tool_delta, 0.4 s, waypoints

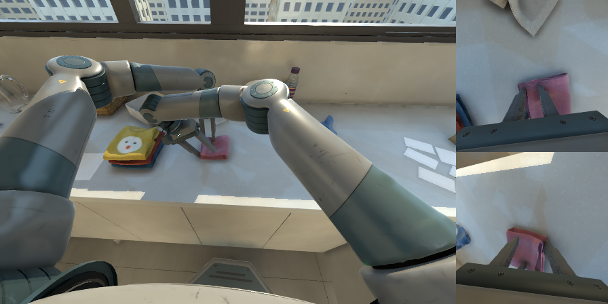R -97 485 443, 51 86 9, -86 50 8, 69. L -91 492 537, -1 99 -14, 100 -1 -8, 34. Base. Head 6 48. Camera 520, 0 74 67, 100 0 0

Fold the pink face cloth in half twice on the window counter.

R500500500500500500501 L500496501500501500499 B500500500
